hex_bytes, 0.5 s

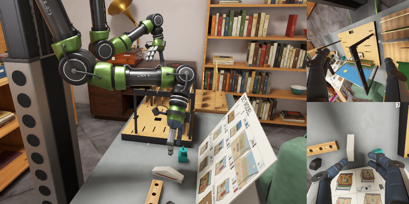R 68 437 677, -6 100 2, 31 0 95, 48, tips 0 -33 146, 12 32 147, -12 32 147. L 15 280 1248, -12 83 -55, 51 53 68, 126, tips 0 75 146, 12 -74 147, -12 -75 147. Base. Camera 529, 0 38 93, 100 0 0

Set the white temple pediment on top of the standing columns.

82F6F49A47FC78292B9EB800800800800800800800800800800800800800800800000800800800800800800800800800800800800
